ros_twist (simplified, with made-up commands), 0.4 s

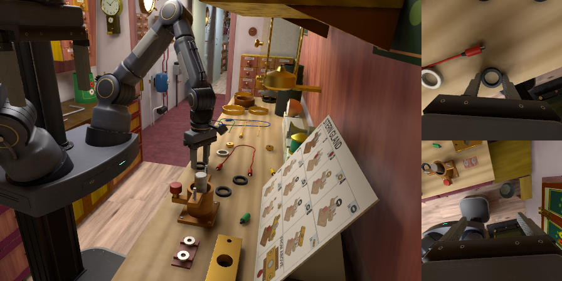R 371 -314 350, 0 0 -100, 0 -100 0, 110. L 421 163 15, 0 0 -100, -38 -92 0, 46. Base. Camera 750 -629 453, -32 87 -38, 93 36 4

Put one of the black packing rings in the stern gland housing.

right_twist: {linear: {x: 0.000, y: 0.000, z: 0.000}, angular: {x: 0.00, y: 0.00, z: 0.00}}
right_gripper: {position: 0.110}
left_twist: {linear: {x: 0.003, y: -0.010, z: 0.066}, angular: {x: 0.00, y: 0.00, z: 0.00}}
left_gripper: {position: 0.045}
cmd_vel: {linear: {x: 0.000, y: 0.000}, angular: {z: 0.000}}
